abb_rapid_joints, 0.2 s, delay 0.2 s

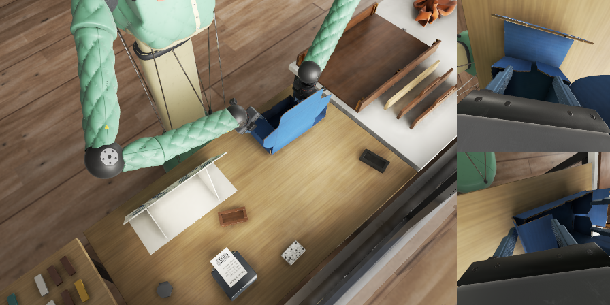R joints 65 31 -110 115 62 -39 88, 485 89 83, -12 54 -83, 1 84 54, 69. L joints 73 62 -115 120 59 -61 -20, 535 316 85, 1 0 -100, 100 3 1, 83. Torso joints 902. Base. Camera 1162 -441 1333, -43 25 -87, 57 82 -5
T_ROB_R: MoveAbsJ [64.8,31.1,-109.6,114.9,62.3,-39.1,87.5], vmax, fine, tool0;
T_ROB_R: g_MoveTo 69.4;
T_ROB_L: MoveAbsJ [73.4,61.5,-115.4,120.3,59.1,-61.0,-19.6], vmax, fine, tool0;
T_ROB_L: g_MoveTo 82.6;
Set_torso [901.7];
Set_base [0.0,0.0,0.0];

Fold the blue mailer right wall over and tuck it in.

T_ROB_R: MoveAbsJ [69.5,23.7,-113.3,109.2,76.2,-51.6,85.5], vmax, fine, tool0;
T_ROB_R: g_MoveTo 33.0;
T_ROB_L: MoveAbsJ [72.9,61.1,-115.6,119.6,59.2,-60.5,-19.8], vmax, fine, tool0;
T_ROB_L: g_MoveTo 83.7;
Set_torso [900.6];
